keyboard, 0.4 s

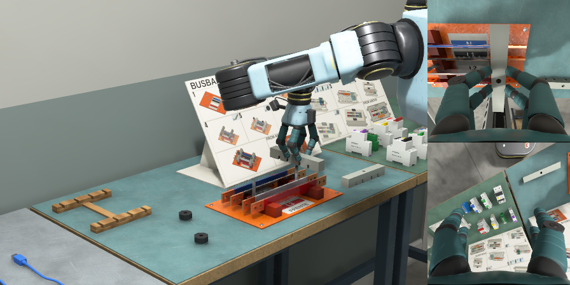R 549 372 1925, 0 100 0, -94 0 -34, 112, tips 19 -66 131, 19 66 131, -19 66 131, -19 -66 131. L 210 555 1686, 0 100 0, 72 0 69, 17, tips 19 16 129, 19 -17 130, -19 -17 130, -19 16 130. Base. Camera 1511, 0 30 95, 100 0 0

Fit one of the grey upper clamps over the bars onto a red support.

L> d1 f8 q1 x15
